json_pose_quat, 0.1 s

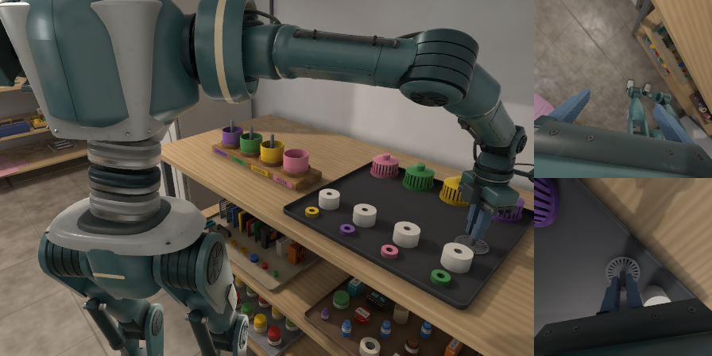R 119 -709 45, -1 0 -100, -96 -29 1, 11. L 302 284 257, 0 0 -100, 0 -100 0, 110. Base. Camera -576 -379 502, 88 16 -45, 16 -99 -2
{"right": {"position": [0.119, -0.709, 0.045], "rotation": [0.001, 0.803, -0.597, -0.004], "gripper": 0.011}, "left": {"position": [0.302, 0.284, 0.257], "rotation": [0.000, 1.000, 0.000, 0.000], "gripper": 0.110}, "base": [0.000, 0.000, 0.000]}

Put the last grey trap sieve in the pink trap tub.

{"right": {"position": [0.120, -0.707, 0.051], "gripper": 0.000}}
